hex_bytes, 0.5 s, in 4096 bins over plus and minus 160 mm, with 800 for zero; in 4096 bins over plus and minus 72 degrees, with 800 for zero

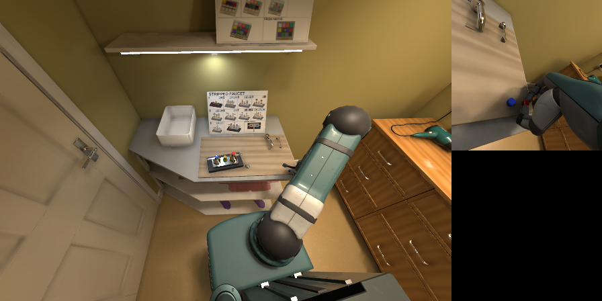R 433 818 477, 1 100 1, 61 -1 79, 3, tips 18 33 106, 19 59 107, 6 43 73. Base. Head -12 52. Camera 821, 0 78 62, 100 0 0

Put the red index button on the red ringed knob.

A4F7C164F7F8805770FFB8008008008017F480A8018017D0800800800800800
